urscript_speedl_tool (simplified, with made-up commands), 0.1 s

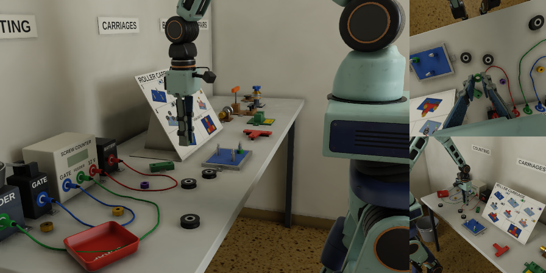R -58 284 986, 0 100 0, -34 0 -94, 20. Base. Camera 1206, -1 28 96, 100 3 0

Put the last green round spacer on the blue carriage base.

speedl(in_tool([0.131, -0.193, 0.003, 0.00, 0.00, 0.00]), a=5)
rq_move(232)
set_base([0.000, 0.000, 0.00])
